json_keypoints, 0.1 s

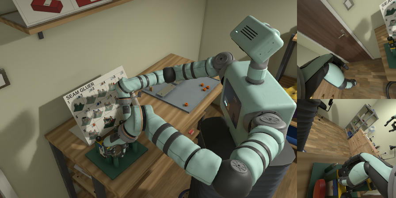R 524 -99 157, 0 0 -100, -6 100 0, 25, tips 12 20 105, 20 58 106, 5 58 105. L 558 232 347, 0 0 -100, -100 0 0, 21, tips 13 -16 104, 13 -62 105, 5 -37 62. Base. Camera 463 763 992, -3 -79 -61, -100 4 0
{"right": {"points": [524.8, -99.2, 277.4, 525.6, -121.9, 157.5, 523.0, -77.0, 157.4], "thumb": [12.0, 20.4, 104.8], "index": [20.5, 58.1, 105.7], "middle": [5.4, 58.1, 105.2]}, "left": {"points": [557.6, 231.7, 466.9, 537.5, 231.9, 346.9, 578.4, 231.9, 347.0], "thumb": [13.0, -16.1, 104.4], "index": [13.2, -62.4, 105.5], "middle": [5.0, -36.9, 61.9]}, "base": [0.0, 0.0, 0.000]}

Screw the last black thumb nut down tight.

{"right": {"points": [525.6, -98.2, 278.7, 531.4, -117.1, 158.6, 518.5, -78.2, 158.9], "thumb": [12.4, 23.3, 105.0], "index": [19.5, 56.1, 105.7], "middle": [5.4, 57.1, 105.2]}, "left": {"points": [557.8, 232.7, 466.7, 537.7, 232.7, 346.6, 578.5, 232.8, 346.7], "thumb": [12.7, -15.8, 104.4], "index": [13.1, -62.1, 105.4], "middle": [4.7, -37.1, 61.8]}, "base": [-0.2, 0.0, 0.000]}
